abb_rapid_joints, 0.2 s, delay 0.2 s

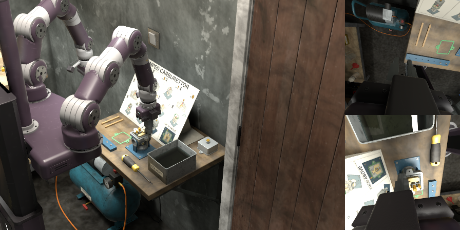R joints -22 56 2 101 -1 21 113, 445 -32 114, 0 0 -100, -100 0 0, 0. L joints 26 15 48 90 0 26 -26, 380 341 179, 1 0 -100, -1 -100 0, 21. Torso joints 863. Base. Camera -500 -1341 1255, 53 65 -55, 77 -63 0
T_ROB_R: MoveAbsJ [-22.4,56.1,2.1,100.9,-0.7,20.8,113.2], vmax, fine, tool0;
T_ROB_R: g_MoveTo 0.0;
T_ROB_L: MoveAbsJ [25.6,14.9,48.4,90.2,0.2,25.8,-26.2], vmax, fine, tool0;
T_ROB_L: g_MoveTo 20.9;
Set_torso [863.0];
Set_base [0.0,0.0,0.0];

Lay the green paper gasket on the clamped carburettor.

T_ROB_R: MoveAbsJ [-18.1,48.5,2.9,107.7,0.1,20.7,108.1], vmax, fine, tool0;
T_ROB_L: MoveAbsJ [16.7,18.9,50.6,88.8,-0.4,21.2,-15.3], vmax, fine, tool0;
T_ROB_L: g_MoveTo 82.7;
Set_base [0.0,0.1,0.0];
